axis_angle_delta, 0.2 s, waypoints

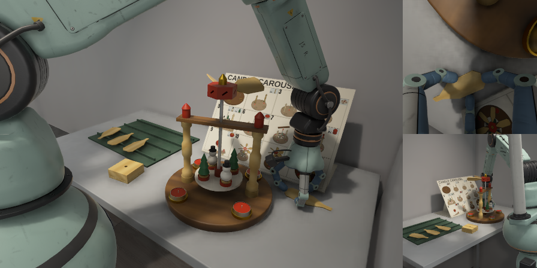R 423 -315 1, 0 0 -100, 93 38 0, 47, tips 0 -31 134, 27 15 133, -28 16 134. Base. Camera -150 -400 399, 77 50 -40, 55 -84 1

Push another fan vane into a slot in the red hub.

position: 0.0 0.0 -0.2; rotation: 0.11 0.99 0.13 0.1; gripper: 3.1; thumb: 0.0 0.1 0.0; index: -0.1 -0.1 -0.1; middle: 0.2 -0.2 0.0
base: 0.0 0.0 0.0
